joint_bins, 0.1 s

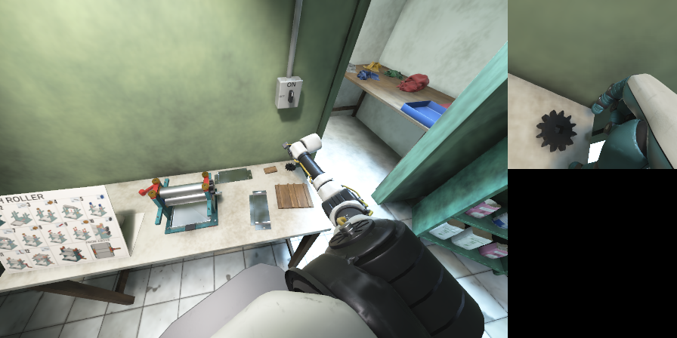R joints 18 41 66 24 -55 25, 480 -610 75, 0 0 -100, 81 -58 0, 41, tips 15 8 124, 15 86 125, 6 43 74, -10 41 66, -22 39 60. Torso joints 448. Base. Head -34 47. Camera 57 -51 720, 56 -38 -73, -56 -83 0

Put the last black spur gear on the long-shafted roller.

134 123 116 124 135 124 111 128 128 128 128 128 128 128 128 128 128 128 128 128 128 128 128 128 128 128 128 128
